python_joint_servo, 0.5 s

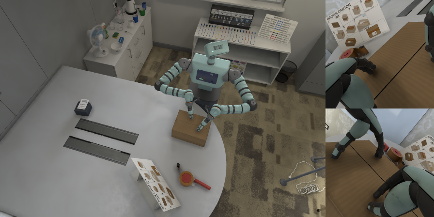R joints 66 44 -59 120 73 -92 104, 436 -20 1188, 2 22 -98, 97 24 7, 2, tips 13 29 104, 13 51 106, 5 36 62. L joints 71 54 -65 108 80 -68 83, 492 72 1184, -6 -26 -96, -96 27 -1, 81, tips 13 22 97, 18 -100 97, 4 -99 99. Torso joints 434. Base. Camera 1455 110 2758, -53 -21 -82, -34 94 -2
right.servo_j([1.160, 0.760, -1.031, 2.093, 1.267, -1.600, 1.813])
right.gripper.move(0.002)
right.move_thumb(0.013, 0.029, 0.104)
right.move_index(0.013, 0.051, 0.106)
right.move_middle(0.005, 0.036, 0.062)
left.servo_j([1.246, 0.941, -1.143, 1.888, 1.403, -1.187, 1.446])
left.gripper.move(0.081)
left.move_thumb(0.013, 0.022, 0.097)
left.move_index(0.018, -0.100, 0.097)
left.move_middle(0.004, -0.099, 0.099)
torso.move(0.434)
base.move(0.000, 0.000, 0.000)

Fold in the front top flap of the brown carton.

right.servo_j([1.300, 0.831, -0.907, 2.065, 1.515, -1.607, 1.794])
right.gripper.move(0.031)
right.move_thumb(0.012, 0.008, 0.105)
right.move_index(0.013, 0.071, 0.105)
left.servo_j([1.407, 1.013, -1.097, 1.871, 1.646, -1.310, 1.452])
left.move_thumb(0.013, 0.009, 0.103)
left.move_index(0.018, -0.085, 0.106)
left.move_middle(0.004, -0.099, 0.101)
